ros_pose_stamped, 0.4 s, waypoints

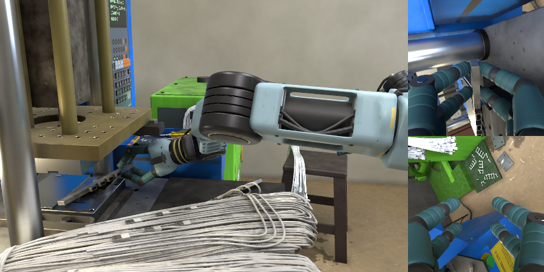R 477 -147 72, 66 12 -74, -73 -13 -67, 38, tips 19 -27 132, 19 27 131, -19 27 131, -19 -27 131. L 695 386 52, 76 54 -37, -35 -14 -93, 7, tips 18 9 129, 19 -14 130, -19 -11 131, -19 12 130. Camera -119 763 376, 77 -58 -27, -60 -80 0
right_pose: {position: {x: 0.4770, y: -0.1473, z: 0.0719}, orientation: {x: -0.715, y: 0.600, z: -0.230, w: 0.276}}
right_gripper: {position: 0.0380}
right_thumb: {thumb_x: 0.0186, thumb_y: -0.0271, thumb_z: 0.1316}
right_index: {index_x: 0.0186, index_y: 0.0271, index_z: 0.1313}
right_middle: {middle_x: -0.0186, middle_y: 0.0271, middle_z: 0.1313}
right_ring: {ring_x: -0.0186, ring_y: -0.0271, ring_z: 0.1313}
left_pose: {position: {x: 0.6951, y: 0.3858, z: 0.0517}, orientation: {x: -0.719, y: 0.410, z: -0.234, w: 0.510}}
left_gripper: {position: 0.0067}
left_thumb: {thumb_x: 0.0184, thumb_y: 0.0093, thumb_z: 0.1293}
left_index: {index_x: 0.0186, index_y: -0.0135, index_z: 0.1300}
left_middle: {middle_x: -0.0186, middle_y: -0.0113, middle_z: 0.1307}
left_ring: {ring_x: -0.0186, ring_y: 0.0115, ring_z: 0.1301}

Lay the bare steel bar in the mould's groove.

right_pose: {position: {x: 0.4772, y: -0.1472, z: 0.0718}, orientation: {x: -0.716, y: 0.599, z: -0.229, w: 0.275}}
right_gripper: {position: 0.0381}
right_thumb: {thumb_x: 0.0186, thumb_y: -0.0272, thumb_z: 0.1316}
right_index: {index_x: 0.0186, index_y: 0.0273, index_z: 0.1315}
right_middle: {middle_x: -0.0186, middle_y: 0.0274, middle_z: 0.1315}
right_ring: {ring_x: -0.0186, ring_y: -0.0274, ring_z: 0.1315}
left_pose: {position: {x: 0.6952, y: 0.3860, z: 0.0503}, orientation: {x: -0.719, y: 0.411, z: -0.233, w: 0.510}}
left_gripper: {position: 0.0275}
left_thumb: {thumb_x: 0.0185, thumb_y: 0.0207, thumb_z: 0.1303}
left_index: {index_x: 0.0186, index_y: -0.0234, index_z: 0.1310}
left_middle: {middle_x: -0.0186, middle_y: -0.0211, middle_z: 0.1313}
left_ring: {ring_x: -0.0186, ring_y: 0.0212, ring_z: 0.1303}
